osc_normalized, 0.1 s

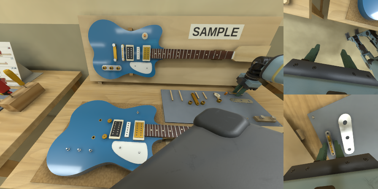R 236 -823 864, -1 -1 -100, -75 66 1, 24. L 354 399 1031, 0 0 -100, -59 -81 0, 70. Base. Head -32 45. Camera 186 -43 1304, 60 -37 -71, -53 -85 0

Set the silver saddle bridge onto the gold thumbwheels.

[0.000, 0.000, 0.000, 0.000, 0.000, 0.000, 0.57, 0.000, 0.000, 0.000, 0.000, 0.000, 0.000, -0.26, 0.000, 0.000, 0.000, 0.000, 0.000]
